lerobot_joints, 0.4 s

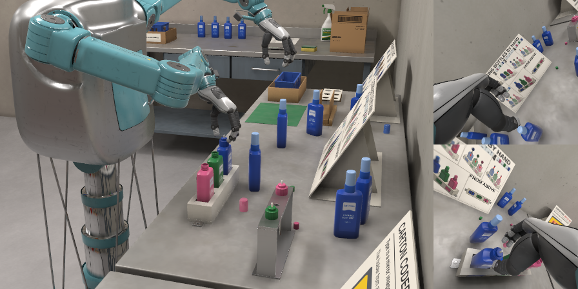R joints 74 -5 -94 100 42 -115 126, 373 53 161, 0 0 -100, 88 -48 0, 43, tips 15 18 124, 21 76 125, 4 76 125. L joints -18 109 17 112 95 -43 17, 455 382 309, 0 0 -100, -97 26 0, 48, tips 15 -15 124, 21 -78 125, 4 -78 125. Torso joints 437. Base. Camera 761 -1314 649, -27 90 -34, 96 29 -1
{"right_j1.pos": 73.7, "right_j2.pos": -4.5, "right_j3.pos": -93.6, "right_j4.pos": 99.8, "right_j5.pos": 42.2, "right_j6.pos": -115.2, "right_j7.pos": 126.3, "right_grip.pos": 45, "right_thumb_x.pos": 14.8, "right_thumb_y.pos": 18.0, "right_thumb_z.pos": 124.1, "right_index_x.pos": 21.2, "right_index_y.pos": 75.8, "right_index_z.pos": 125.2, "right_middle_x.pos": 4.4, "right_middle_y.pos": 75.9, "right_middle_z.pos": 125.1, "left_j1.pos": -17.8, "left_j2.pos": 109.0, "left_j3.pos": 17.0, "left_j4.pos": 112.1, "left_j5.pos": 94.7, "left_j6.pos": -43.4, "left_j7.pos": 17.2, "left_grip.pos": 50, "left_thumb_x.pos": 14.9, "left_thumb_y.pos": -15.2, "left_thumb_z.pos": 124.3, "left_index_x.pos": 21.1, "left_index_y.pos": -78.1, "left_index_z.pos": 125.4, "left_middle_x.pos": 4.3, "left_middle_y.pos": -78.3, "left_middle_z.pos": 125.0, "t1.pos": 437.5, "forward.pos": 0.0, "left.pos": 0.0, "turn_left.pos": 0.0}

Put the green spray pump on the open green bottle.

{"right_j1.pos": 83.4, "right_j2.pos": 7.7, "right_j3.pos": -92.1, "right_j4.pos": 112.7, "right_j5.pos": 47.1, "right_j6.pos": -107.8, "right_j7.pos": 114.9, "right_grip.pos": 45, "right_thumb_x.pos": 14.9, "right_thumb_y.pos": 17.7, "right_thumb_z.pos": 124.1, "right_index_x.pos": 21.2, "right_index_y.pos": 75.5, "right_index_z.pos": 125.1, "right_middle_x.pos": 4.4, "right_middle_y.pos": 75.7, "right_middle_z.pos": 125.0, "left_j1.pos": -17.8, "left_j2.pos": 109.0, "left_j3.pos": 17.0, "left_j4.pos": 112.1, "left_j5.pos": 94.7, "left_j6.pos": -43.4, "left_j7.pos": 17.3, "left_grip.pos": 50, "left_thumb_x.pos": 14.9, "left_thumb_y.pos": -15.2, "left_thumb_z.pos": 124.3, "left_index_x.pos": 21.1, "left_index_y.pos": -78.1, "left_index_z.pos": 125.4, "left_middle_x.pos": 4.3, "left_middle_y.pos": -78.3, "left_middle_z.pos": 125.0, "t1.pos": 437.1, "forward.pos": 0.0, "left.pos": 0.0, "turn_left.pos": 0.0}
